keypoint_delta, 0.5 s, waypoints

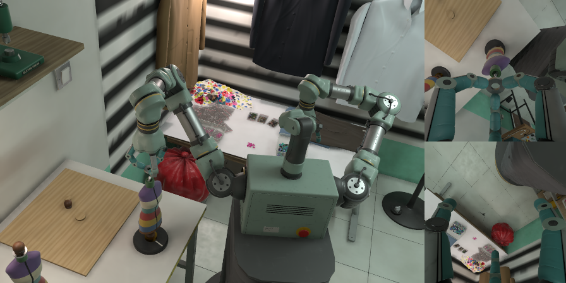R 426 1021 1357, 0 100 0, -100 0 3, 142, tips 0 -82 147, 71 41 147, -71 41 147. L -118 861 944, 1 100 -2, 63 1 78, 27, tips 0 22 132, 18 -11 132, -19 -11 132. Base. Camera 1191, 5 62 79, 100 -8 0

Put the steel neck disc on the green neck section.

R500500500500500499500500500 L501524499487500488506500512t500495497i494503497m506503497 B500500500
